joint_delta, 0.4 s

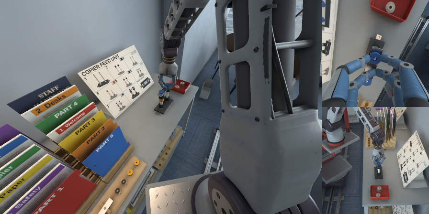R joints -5 30 102 1 47 114, 851 51 151, 1 1 -100, -34 -94 -1, 19, tips 18 -18 146, 18 17 146, -18 5 142, -18 -5 142. Torso joints 363. Head -9 47. Camera 307 177 574, 67 -11 -73, -16 -99 0

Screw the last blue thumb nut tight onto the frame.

R491505489494505839486t500535480i500453467m500466475r500534475 E499500
